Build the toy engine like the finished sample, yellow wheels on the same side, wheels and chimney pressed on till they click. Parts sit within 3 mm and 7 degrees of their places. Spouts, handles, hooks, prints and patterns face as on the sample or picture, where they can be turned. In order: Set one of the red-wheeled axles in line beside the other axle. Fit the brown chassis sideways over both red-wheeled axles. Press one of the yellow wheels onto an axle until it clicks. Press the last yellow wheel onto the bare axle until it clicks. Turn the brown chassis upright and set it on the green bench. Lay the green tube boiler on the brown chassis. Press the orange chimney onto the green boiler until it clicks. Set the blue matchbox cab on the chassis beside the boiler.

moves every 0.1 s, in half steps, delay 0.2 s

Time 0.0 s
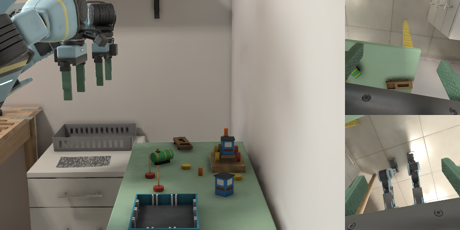C512 R440563610501600500489500401110e415523539 L447569704501600500511500599110e411533771

hold
B504499502
B515498509
B529496518
B542493525
B552492531
B558492534
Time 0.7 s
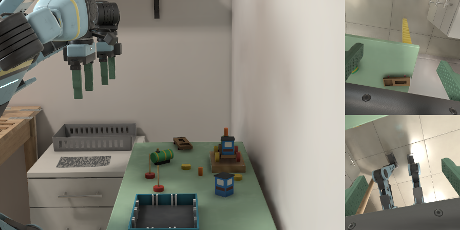C512 R449562612501600500492500400110e423523539 L452569706501600500507500600110e414533771

B560492536
B557492535
B552492532
B542493526
B530495518
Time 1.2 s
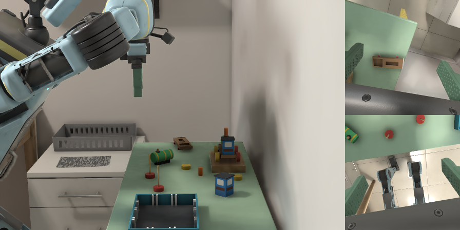C512 R484563619501600500505500400110e466523544 L475570714501600500494500600110e427533773

B516498510
hold
hold
hold
hold
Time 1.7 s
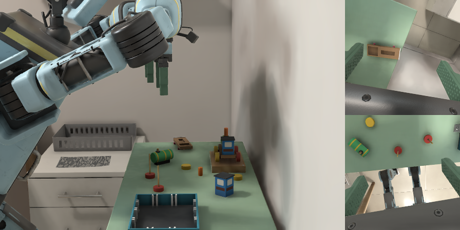C512 R496563624501600500510500400110e486523549 L482570718500600500489500599110e433533775

hold
hold
hold
R492526504500500500460
R487556508500498500460
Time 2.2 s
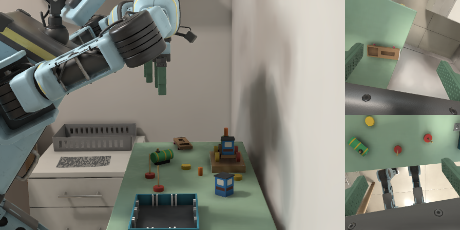C512 R495563623501600500510500400110e485523549 L482569717501600500489500599110e433533775

R483578513500496500460
R480588514500496500460e516536508
R476592513500496500468e516536510
R476592513500496500500e517540512
R480592514500496500500e517540512
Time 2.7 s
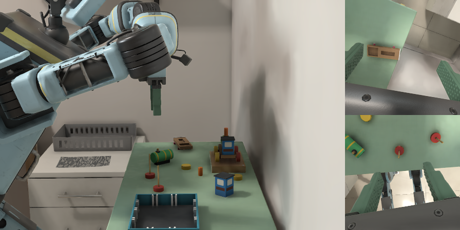C512 R491583627501600500512499401046e489531550 L482569717501600500489500599110e433533775

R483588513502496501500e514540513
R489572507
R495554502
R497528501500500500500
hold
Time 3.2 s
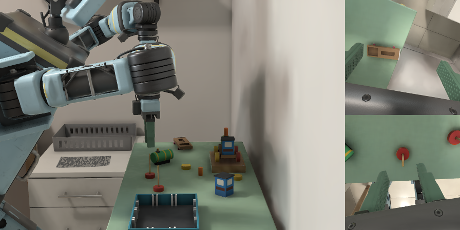C512 R487603629501600500515500401042e492540553 L482569717501600500489500599110e433533775

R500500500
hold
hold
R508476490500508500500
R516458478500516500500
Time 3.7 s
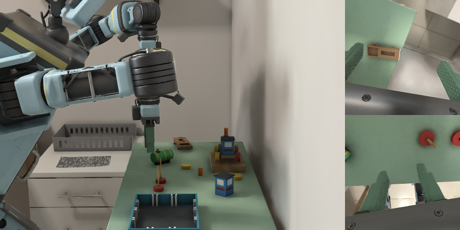C512 R487605629501600500515500401042e493542553 L482569717501600500489500599110e433533775

R528470457500522500500
R538502439499528502500
R532544450499526502500e485518457
R518576472498522499500e498532480
R505588491498512499500e506546496
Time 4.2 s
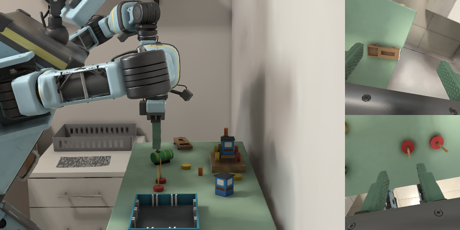C512 R494604618500600500494500400042e489542542 L482569717501600500489500599110e433533775

R501586498500504500500e506546500
R500572500
R500554500
R500528500
R500508500
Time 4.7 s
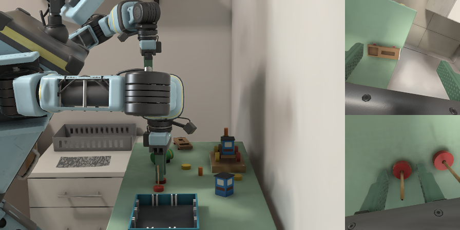C512 R495623617500600499489499401042e490551542 L482569717501600501489500599110e433532775

hold
R500500500500500500480
hold
hold
hold
hold
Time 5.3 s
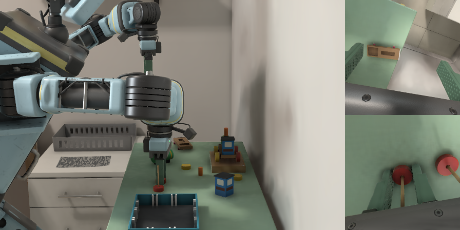C512 R495625617500600499489499401027e490553542 L482569717501600500489500599110e433533775

R500498500500500500494
hold
R500500500
hold
R500496500
R503476499500504500500
R511456498500510500500
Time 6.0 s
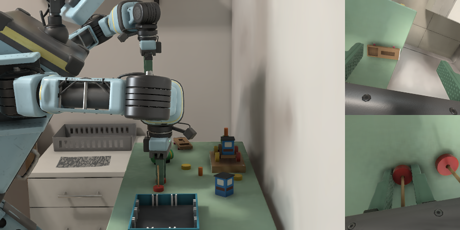C512 R495625617500600499489499401026e490553542 L482569717501600500489500599110e433533775

R533450490500522500500
R555458483500532500500
R557492482500530500500
R543528485500522500500e499510496
R522546493498514499500e504516506
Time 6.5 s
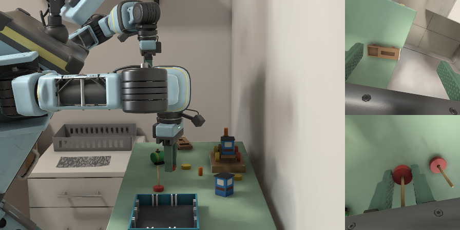C512 R503615614500600500471500404026e489549540 L482569717501600500489500599110e433533775

R507540498
R500526500501500498500
hold
hold
hold
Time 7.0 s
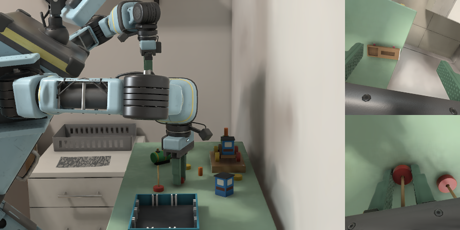C512 R507624613500600499463500407026e489553540 L482569717501600500489500599110e433533775

R500504500
R498508499
R498508499
R500504500500500500516
hold
hold
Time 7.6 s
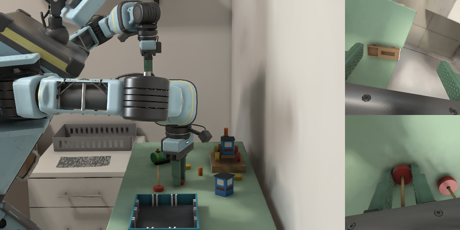C512 R507625613501600499463500407026e489553540 L482569717501600500489500599110e433533775

hold
R500496500 L503504499500500500484
R500470500 L516522497501500496500
R500438500 L533544497501498492500
R500416500 L546562495501496485500
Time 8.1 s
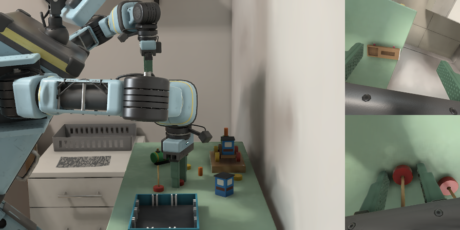C512 R507625613501600499463500407042e489553540 L482570717501600500489500599109e433533775

R506406500e494450500 L555574494503496480500
R535422508500506500500e501458515 L558576492503496478500
R568448517500512500500e513476536 L558578492503494478500
R588478522499516502500e521494550 L557578494503494478500
R597496525500518500500e523504555 L555578494502496477500
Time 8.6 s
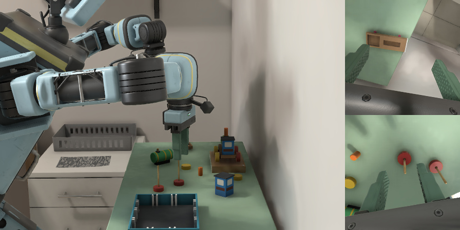C512 R510604613501600500462500408042e488543540 L495586716514599503486499599094e438539774

R600510524500518500500e525512562 L549582494503496480500
R600516524501518498500 L539580497502496482500
R594528522499518497500 L522566497502496488500e514522496
R584538521499516497500 L507548498
R553548512501510498500 L500526500501500498500
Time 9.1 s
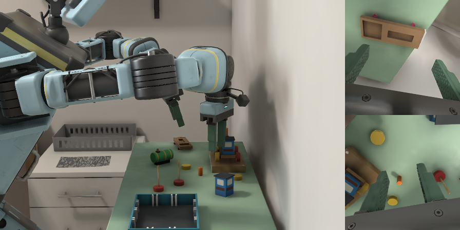C512 R538603620500600500446500416042e495546559 L509610714533594506481500598094e445548772

R521550505 L500510500
R504534499 L500500500
hold
hold
hold
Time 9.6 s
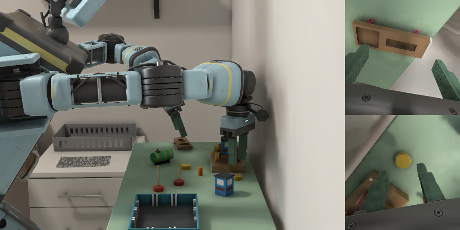C512 R547613622500600500441500419042e496551565 L509614714534594507481500598094e445549772

R500526500
R500548500498502499500
R498554499
R500544500
R500528500
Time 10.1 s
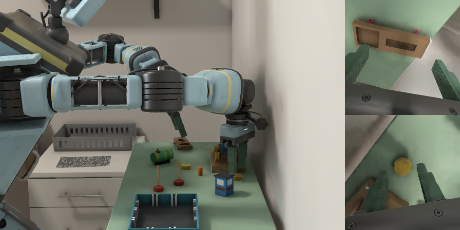C512 R547620622501600499440500420042e497554565 L509614714534594507481500598094e445549772

hold
R500500500
R500498500500500500478
hold
hold
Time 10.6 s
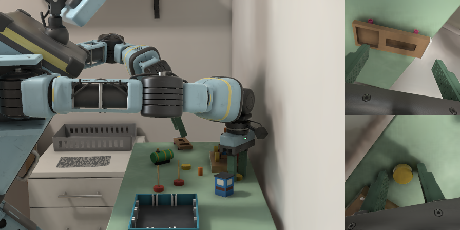C512 R547625622501600499440500420042e497557566 L509614714534594507481500598094e445549772

hold
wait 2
R500500500500500500490 L500516500
L501532498498500499500
L501536498
L500528500
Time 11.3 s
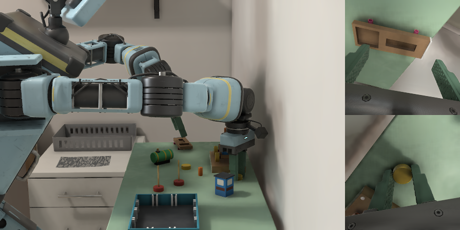C512 R547624622501600499440500420027e497557566 L509616714534594507481500598094e446550772

L500516500
L500506500
hold
L500500500500500500481
hold
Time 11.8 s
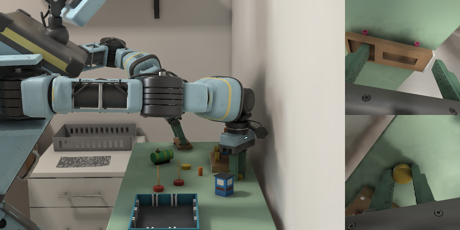C512 R547624622501600499440500420027e497557566 L510622714534594506481500598094e446553771

hold
hold
hold
hold
L498466493499506502500
L497434484500514506500
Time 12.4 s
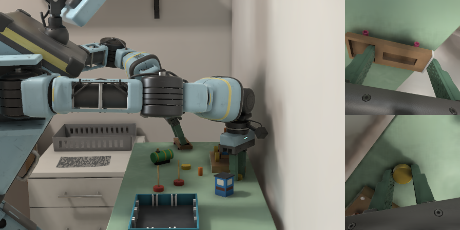C512 R547624622501600499440500420027e497557566 L510622714534594506481500598078e446553771

Re500502500 L492430468500532513500e507462492
L489450452500552519500e519468483
L487466447500562523500e527476478
L485480451504562525500e535484472
L487486453507562522500e542488464
